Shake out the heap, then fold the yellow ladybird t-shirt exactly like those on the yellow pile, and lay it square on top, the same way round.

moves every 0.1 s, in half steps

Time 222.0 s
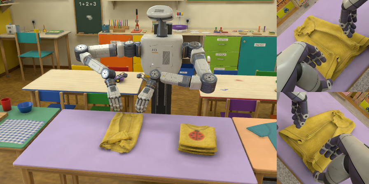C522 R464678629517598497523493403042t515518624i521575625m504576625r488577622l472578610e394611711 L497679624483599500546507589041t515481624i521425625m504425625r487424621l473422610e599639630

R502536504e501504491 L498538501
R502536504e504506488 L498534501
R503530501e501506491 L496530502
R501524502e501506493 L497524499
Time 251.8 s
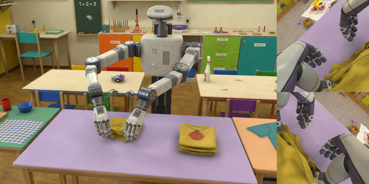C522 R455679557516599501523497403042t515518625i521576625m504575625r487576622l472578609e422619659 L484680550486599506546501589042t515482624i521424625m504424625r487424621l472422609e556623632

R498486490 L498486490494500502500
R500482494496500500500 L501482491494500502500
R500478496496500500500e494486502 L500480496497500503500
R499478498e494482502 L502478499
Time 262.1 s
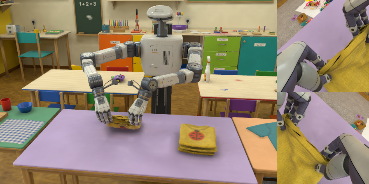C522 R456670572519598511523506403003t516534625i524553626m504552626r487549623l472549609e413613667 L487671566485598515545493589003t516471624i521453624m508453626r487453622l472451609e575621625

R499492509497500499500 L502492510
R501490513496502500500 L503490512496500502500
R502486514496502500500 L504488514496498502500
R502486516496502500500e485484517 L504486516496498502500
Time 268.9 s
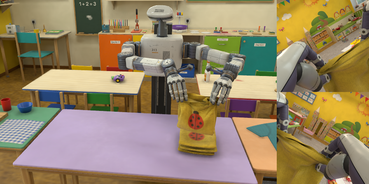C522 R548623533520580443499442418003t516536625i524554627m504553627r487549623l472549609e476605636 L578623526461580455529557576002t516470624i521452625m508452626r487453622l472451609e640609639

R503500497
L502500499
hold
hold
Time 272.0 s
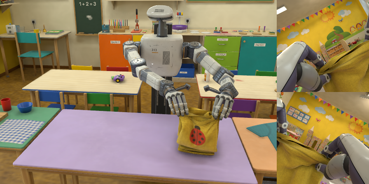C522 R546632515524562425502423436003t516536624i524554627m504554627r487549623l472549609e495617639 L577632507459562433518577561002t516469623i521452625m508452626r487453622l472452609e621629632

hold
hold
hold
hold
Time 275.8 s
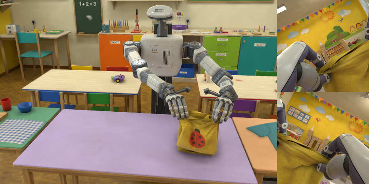C522 R547636515524562426502423436003t516536624i524554627m504554627r487549623l472549609e497619639 L577637507459562433518577561002t516469623i521452625m508452626r487453622l472452609e620632633

R502522506 L502522506
R503520507 L503520507
R502516510 L504516509
R504514514 L505514513e524502510
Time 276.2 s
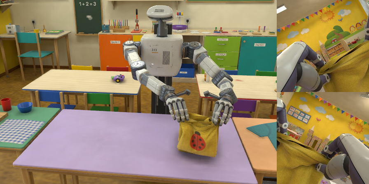C522 R547640517524562425502423436003t516536624i524554627m504554627r487549623l472549609e495621639 L578641509459562433518577561002t516469623i521452625m508452626r487453622l472452609e621635634

R504510520e461508495 L504512520e534500514
R507508527 L505508526502502499500e538500519
R506506530501502502500 L506508530e537502521
R504508531 L509506531500502500500e539500521
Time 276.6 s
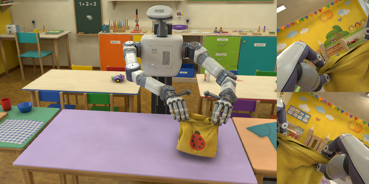C522 R548642522523563425502423436003t516536624i524554627m504554627r487549623l472549609e487623638 L579643514459563434518577562002t516469623i521452625m508452626r487453622l472452609e628635638

R506506530500502500500 L506506530
R505506528 L506504530500504500500
R507504527500502500500 L505504528
R505502528500504500500 L507504527
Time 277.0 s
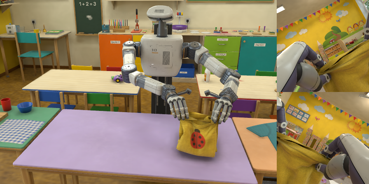C522 R550643528522563425501423436003t516536624i524554627m504554627r487549623l472549609e481625638 L580644520458563435520577561002t516469623i521452625m508452626r487453622l472452609e635635642

R508502529 L507502527500502500500
R507502527500502500500 L505500528500504500500
R505504526500502500500 L505504528500504500500
R506504526500502500500e487502501 L505504526
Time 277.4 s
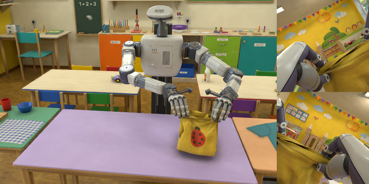C522 R551644533521563425500423436003t516536624i524554627m504554627r487549623l472549609e477627639 L582644526457563435521577561002t517469623i521452625m508452626r487453622l472452609e641634645

R505506526500502500500e487504501 L505506526500502500500
R506506526500502500500e490506502 L506506526
R507510527498504501500e493510503 L506510526500502500500
R506510526 L505510526
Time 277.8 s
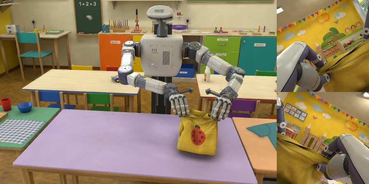C522 R552646539519562424499423437003t516536624i524554627m504554627r487549623l472549609e475628639 L583646531456563436521577560002t517469623i521452625m508452626r487453622l472452609e645633649

R506512526 L506512526498502501500
R506512524499502498500 L506512526
R506514524 L504516524
R506516524497502499500 L506514524498502501500
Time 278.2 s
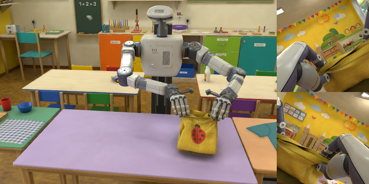C522 R553648544518562423498422437003t516536624i524554627m504554627r487549623l472549609e474631640 L584648536456562435522577559002t517469623i521452625m508452626r487453622l472452609e648635653

R504516524498502501500 L506516524
R506516524498504501500 L503516523
R505516522 L505514522498500501500
R507516523 L503518523498502501500
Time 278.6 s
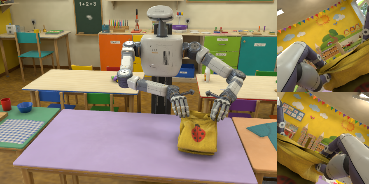C522 R554652548517561422496422438003t516536624i524554627m504554627r487549623l472549609e474635641 L585652541455561435522578559002t517469623i521452625m508452626r487453622l472452609e649641658

R504518520498502501500e499506503 L505518522
R506520519 L503518518
R505518517498502501500 L505518517
R505516517500502500500 L504516516498502501500
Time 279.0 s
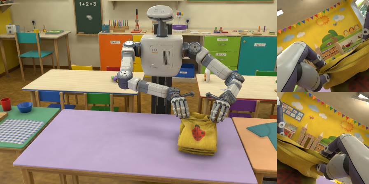C522 R555655552515560422496421439003t516536624i524554627m504554627r487549623l472549609e474636642 L586656544454561435522578558002t517469623i521452625m508452626r487453622l472452609e649647662

R504514514 L504514514
R503512512500502500500 L503514512
R502512510 L502510510
R501508508 L500508506
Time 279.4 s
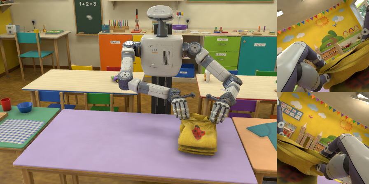C522 R555658554515560421495421439003t516536624i524554627m504554627r487549623l472549609e474639643 L586658547453560435522579557002t517469623i521452625m508452626r487453622l472452609e648652666

R502504504 L500504504
R500502500 L501502502
hold
hold
hold
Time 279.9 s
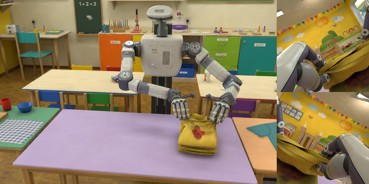C522 R556658555515560421495421439003t516536624i524554627m504554627r487549623l472549609e474639643 L586658547453560435522579557002t517469623i521452625m508452626r487453622l472452609e648653666

R500502504 L501502502
R500504506497500499500 L500504506
R502508510 L500508511
R501510513 L504510514498500501500
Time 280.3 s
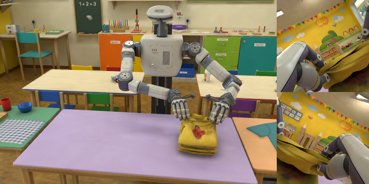C522 R556659556515559421495420440003t516536624i524554627m504554627r487549623l472549609e474640643 L587660548454560435522579557002t517469623i521452625m508452626r487453622l472452609e648653667

R502512516 L504512514
R502512516 L502512516
R504510516498500501500 L502510516498500501500
R502510514 L504510516
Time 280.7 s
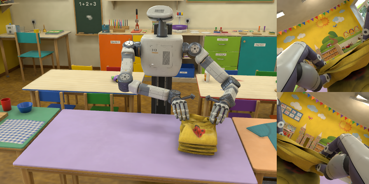C522 R556661559515559421495420440003t516536624i524554627m504554627r487549623l472549609e474642644 L587661551453559434522580556002t517469623i521452625m508452626r487453622l472452609e647657671

R502510516 L502512516
R502510516497502499500e501504502 L502510516
R503510518 L502510516498500501500
R505510517498500501500 L502508516
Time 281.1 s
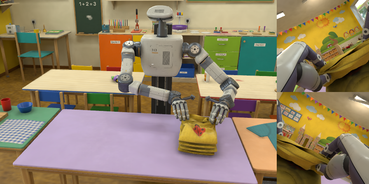C522 R557663562514558420495419441003t516536624i524554627m504554627r487549623l472549609e474643645 L588664554453559434522580556002t517469623i521452625m508452626r487453622l472452609e647661675

R502510516 L503510518498500501500
R502508516498500501500 L504506516498500501500
R504506514 L502508514
R502504510 L499504509e501502508
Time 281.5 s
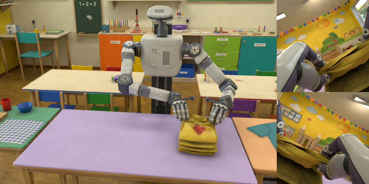C522 R558665566514557419495419442003t516536624i524554627m504554627r487549623l472549609e474645646 L588665558453558433521581555002t517469623i521452625m508452626r487453622l472452609e646664678

L500502504e502500504
Le501500502
hold
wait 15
R498500496 L499502498
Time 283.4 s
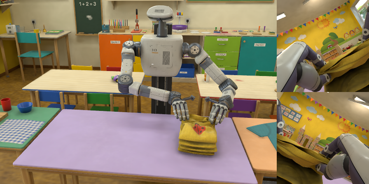C522 R558665566514557419495419442003t516536624i524554627m504554627r487549623l472549609e473645646 L588665558453558433521581555002t517469623i521452625m508452626r487453622l472452609e646664679

R497502493 L498502494
R498504490 L496504491
R497506488 L496506491
R496508491 L499508492
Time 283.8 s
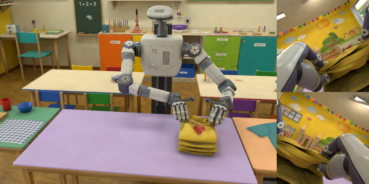C522 R557666564514557419495419442003t516536624i524554627m504554627r487549623l472549609e474645646 L588666557453558433521581555002t517469623i521452625m508452626r487453622l472452609e644665678

R497510493 L500510494
R498512494 L498512494
R498514496 L498514496
R499514498 L499514498
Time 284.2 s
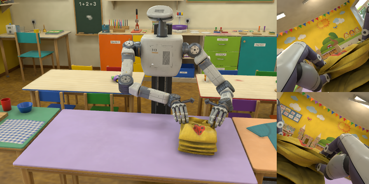C522 R557668563514557419495419442003t516536624i524554627m504554627r487549623l472549609e474646646 L587669556453558433521581555002t517469623i521452625m508452626r487453622l472452609e641667678

R499512498 L499512498
R499508498 L499510498
L499508498
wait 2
R500500500m501488494 L500504500t501475491i498515493r500499500l500499500
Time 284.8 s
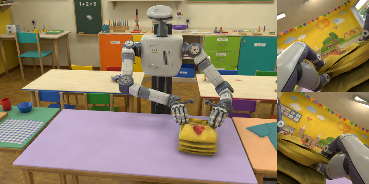C522 R557669563514557419495419442003t516536624i524554627m504554627r487549623l472549609e474647646 L588669556453557433521581555002t517469623i521452625m508451626r487453622l472452609e640668678

R500496504t501520492i496488495m501495496r500505500l498506502 L500500504t500483495i499507497m496502497r500493501l499495501e510492504
R500494506t499499499i498505499m500509498r500515500l498517502 L500498506t499500500i501489501m497489499r499481502l498482501e513492505
R501492508t499484501i499518499m500514499r499522500l500523500 L501496508t498512501i500480501m498480500r500473502l500477500e511492506
R503492507t499480500i499517499m500518499r501516499l501518499 L503494507t499515501i500479500m499477500r501482499e511494506
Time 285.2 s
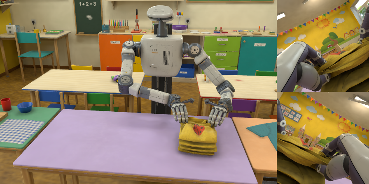C522 R557669564514557419495419442014t515533624i522561626m504562626r487563623l470564611e474647646 L588669557453558433521581555014t516470624i522442626m505440626r487435624l470435611e642667679

R503492507i499515498l501509499 L501492508t499512501i499485499m499484499r501491498e511492506
R503496507t500493499i499506499m500506499r501506499l501506499 L501496508t499507500i499492499m499493499r500497498l501494499e510494504
R500496506t500495500i500502500 L501496508t500505500m500499500e509494505
R500496506l501503500 L500496506t500504500e509494505
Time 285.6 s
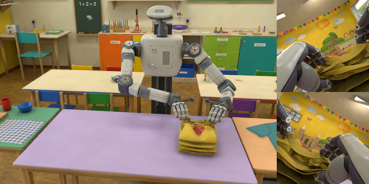C522 R557667566514557419495419442040t515519624i521575625m504575625r488574622l472576609e473646646 L588667559453558433521581555040t515480624i521426625m504425625r487426621l472424609e644666680

R501494508i500499500 L500494506e510492504
R503494507t500500501 L503492507e510492504
R503492507t500501500r500496500l500496500 L504492509e511492506
R503492512t501506500i500498500m500499500r500495500l500494500 L503492512t500498500e512492508
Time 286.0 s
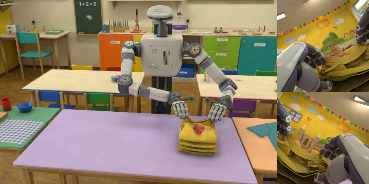C522 R557666567514557419495419442041t515518624i521574625m504574625r488574622l472576609e473646646 L589666560453558433521581555042t515483624i521426625m504426626r487425621l472423609e646664681

R502494514t501511499i500495500m500498500r500495500 L502494514t500496500i500501500m500501500r500505500l500505500e513492510
R502496516t500500501i500501500m500500501r500503500l500503500 L504496516t500491499i500503500m500503499e512492514
R505496517t499497500i500502500m500501500 L503496518t500491499i500504500r500505500l500505500e512492514
R507496521m500501500 L505496522t500502500i500499500m500499500r500496500l500496500e514494518
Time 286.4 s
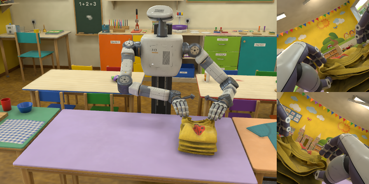C522 R558665570514557419495419442037t515521625i521574625m504574625r488573622l472575609e473646647 L589665563453558433521581555032t515476624i521428625m504428625r487430621l472428609e649662683

R506498524t500498500e497500499 L506498524t500505501e513494521
R504496524e497498499 L506496524e513494521
R503494523 L503494523e518486516
R505490522506500500500 L500488520504502498500
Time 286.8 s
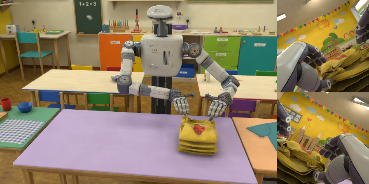C522 R559664575514557419495419442039t515519625i521574625m504574625r488575622l472576609e472647647 L590664568453558433521581555039t515480624i521426625m504426625r487425621l472423609e652660687

R506486519510500498500 L501484519509502496500
R505478517514500498500 L503478518513500495500
R504474516514500498500 L505474517515500494500
R503468512514500498500 L505470513515500494500
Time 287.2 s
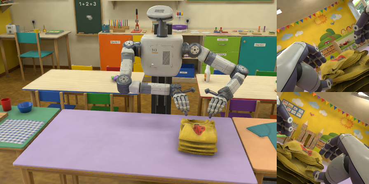C522 R560660579515564424494424435039t515519625i521574625m504574625r488575622l472576609e472645646 L590660572454564438524576561039t515480624i521426625m504426625r487425621l472423609e665638683

R501466508514500498500 L503466507515500494500
R502466504515500500500e500476489 L502468504516500496500
R501470502515500500500e500476489 L501470502514500496500
R502476499513500499500e501482491 L496478502513502495500
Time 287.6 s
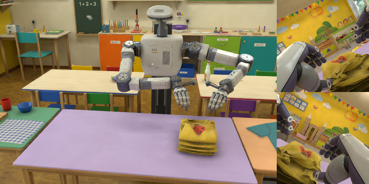C522 R560654581515571431494431427039t515519625i521574625m504574625r488575622l472576609e472641644 L591654573457571445526568568039t515480624i521426625m504426625r487425621l472423609e669620679

R499486498510500498500e500490496 L496486502511502495500
R499488498510500498500 L502490499509500496500
L504494500
L504496500502498499500
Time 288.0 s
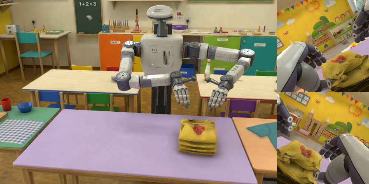C522 R560651581516575436493436423039t515519625i521574625m504574625r488575622l472576609e472640643 L591652574459576449528564572039t515480624i521426625m504426625r487425621l472423609e669612677

hold
hold
hold
R500500496503498501500t500506500i500495500m500495500r500495500l500496500 L498500494502502499500t500494500i500504500m500505500r500505500l500505500
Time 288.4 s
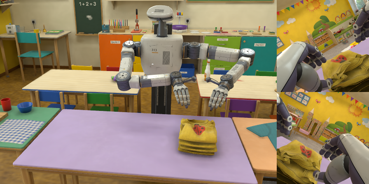C522 R560652581516575436493436423039t515519625i521574625m504574625r488575622l472576609e472640643 L592652574459576449528563572039t515480624i521426625m504426625r487425621l472423609e669611677

R498500490504498500500 L495500489504502498500
R494500481506496500500t500506500m500495500r500495500l500495500 L492500482506502498500t500494500i500504500m500505500r500505500l500505500
R494500474508494499500t500505500i500495500m500495500r500495500l500495500 L492500475509502496500t500495500i500504500m500505500r500505500l500505500
R491498467513494499500t500505500m500495500r500495500l501495500 L492498466511502495500t500496500i500504500m500505500r500505500l500505500
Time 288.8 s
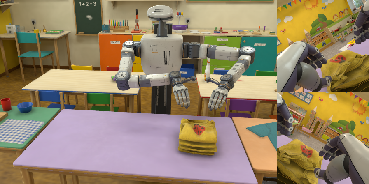C522 R560652577518578440495440420026t515527625i521568625m504568625r488568622l472571609e471639643 L590652571459578453530560574027t515473625i521431625m504432625r487432621l472430609e667606672

R491498463514492498500t500505500i500495500m500495500r500495500l501494500 L492498460513502495500t500496500i500504500m500505500r500505500l500505500
R489498459514492498500t500505500i500495500m500495500r500495500l500494500 L489500459515502494500t500496500i500504500m500505500r500505500l501505500
R490500456513492501500t500505500i500495500m500495500r500495500l500495500e492476492 L489500459513502495500t500496500i500504500m500505500r500505500l501505500
R490500456513492501500t500505500i500495500m500495500r500495500l500494500e496474491 L489500459513502495500t500495500i500504500m500505500r500505500l500505500
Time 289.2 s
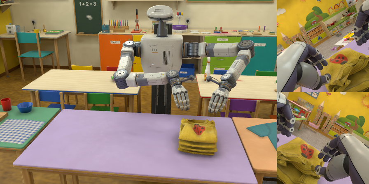C522 R558652570521584449500448414014t515533625i521562625m504561625r488562622l472563609e469635642 L588652563462584461533552579016t515468625i521436625m504439625r487438621l473436609e660595662

R491500458513494501500t500505500i500495500m500495500r500495500l500494500e499478492 L491502458513502495500t500495500i500504500m500505500r500505500l500505500
R492502460513494499500t500505500i500495500m500495500r500495500l500494500e503480492 L489498457510502494500t500495500i500504500m500505500r500505500l500505500
R493500457513494499500t500505500i500495500m500495500r500495500l500494500e508480492 L487502458511502495500t500495500i500504500m500505500r500505500l500505500
R493504457513494501500t500505500i500495500m500495500r500495500 L487504460513502495500t500495500i500504500m500505500r500505500l500505500
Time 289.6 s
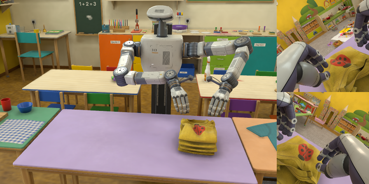C522 R556652561523588458504457410001t515539625i521556626m504555625r488555622l472556610e469631640 L586652554464588469536544582004t515462625i521441625m504445625r487444622l472443609e652588653

R493506457513496501500t500505500i500495500m500495500r500496500 L489508459513502495500t500495500i500504500m500505500r500505500l500504500
R493508457511496500500t500508497i500496498m500498499r500497500 L489506457510502494500t500496500i500504500e460498462
R494510459511496500500t501518493i499490496m500496498 L489512459511502495500i500505500e466514465
R492512460509496501500t502520491i499489495m500495497 L490512461509502496500i500505500e469520467
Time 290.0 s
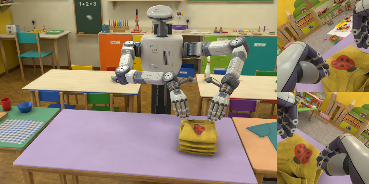C522 R555654553524591467507465407000t515544624i521553625m504551625r487551622l472553610e473628639 L584654546467592478539535585000t515458625i521446626m504449626r487449622l472447609e644588645

R493512462509496501500t501510497i500494498m500498499e519476494 L489512463507502497500t500492497i500503499m500502499e470522469
R493516464507496501500t501502499i500497499m501500500e518468492 L490514465505502496500t501484494i500506497m500504498e472528470
R494520466507496501500e521468493 L490520465505502496500t500491497i500503498m500502499e473534472
R495524467t500502499i500497499e524478496 L491526467506502498500t500496499i500502499m500501499e472542475
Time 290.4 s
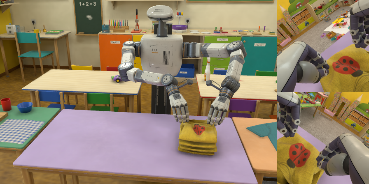C522 R554657546524593473510470405000t515544624i521553626m504551625r487551622l472553610e477622638 L582657539469594483541530586000t515455624i522446625m504450625r487449622l472447609e638593639

R494530470503498501500t500503499m500499500e525492498 L494532470e478544479
R496534480 L496536480502500499500e484546483
R497534488502500499500 L497534488e491542489
R500532494t501508497i499495498m500498499r500496500l500495500 L500530494
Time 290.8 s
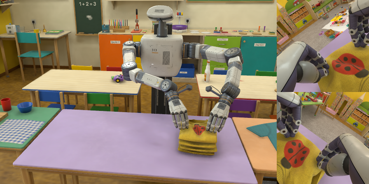C522 R553664541524594475511472405000t515543624i522553626m504551625r487551622l472553610e482622638 L581664535470594485542527586000t515456624i522446625m504450625r487449622l472447609e634602636

R498530496t502519492i499489496m500495498 L500528496t501491497i499505498m500504499r500504500l500504500
R499522498t504529486i498483493m500493496 L499522498t502481492i499510496m500507498
R500516500 L500516500t504471485i498516493m501509495
R500508500t504525487e503506501 Le503514501
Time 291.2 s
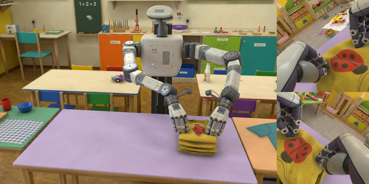C522 R553668541524594475510472405000t514550622i524552626m503550624r487547622l472549610e483624638 L581669534470594485542528586000t515453623i521446625m504452625r487453622l472450609e633606635

Ri496485493
Lt504475487
Rt504518490i495488494
Ri495491496
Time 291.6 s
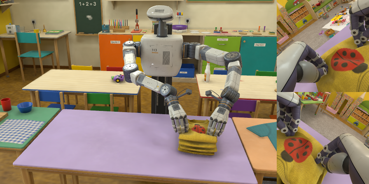C522 R553669541524594475510472405000t515558618i524546623m503548624r487547622l472548610e483625638 L581669534470594485542528586000t514452623i518445626m505452625r487453621l472451609e634607635

Rt504512493i497490495
hold
hold
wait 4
R500502500 L499502498
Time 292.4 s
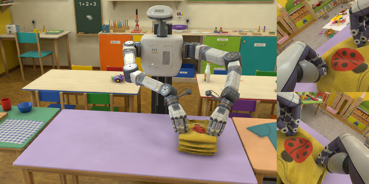C522 R553669541524594475510472405000t514559618i523547623m503548624r487547622l472548610e483625638 L581669534470594484542528586000t514452623i518445626m505452625r487453621l472451609e634607635

R500504500 L499504498
R501506497 L499506498
hold
R501504497 L499504498
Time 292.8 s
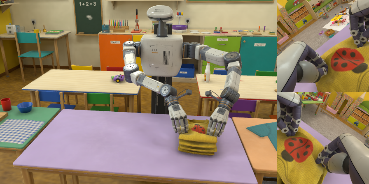C522 R553669540524594475510472405000t514559618i523547623m503548623r488547622l472548610e484625639 L581669534470594484542528586000t515452623i518445626m505452625r487454621l472451609e633608635

R498502496 L500504496
R498502494 L500504494
R500502494
R500502494 L498502494
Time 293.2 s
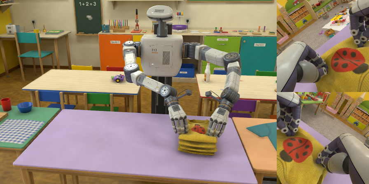C522 R553669540524594475510472405000t514559618i522547623m503548623r488547622l472548610e485625639 L581670533470594485542528586000t515453623i518445626m505452624r487454621l472451609e633608635

R499502492 L498502494
R496502491 L497502493
R499502492 L499502492
R498500490 L498502490
